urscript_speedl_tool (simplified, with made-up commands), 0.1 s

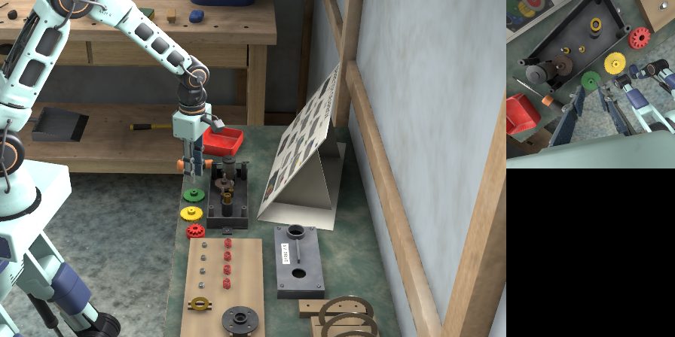R -126 971 1421, 0 100 0, -38 0 -92, 30. Base. Camera 1051, 1 56 83, 100 -3 0

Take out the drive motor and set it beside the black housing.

speedl(in_tool([0.033, -0.032, -0.167, -0.01, -0.07, -0.17]), a=5)
rq_move(164)
set_base([0.000, 0.000, 0.00])
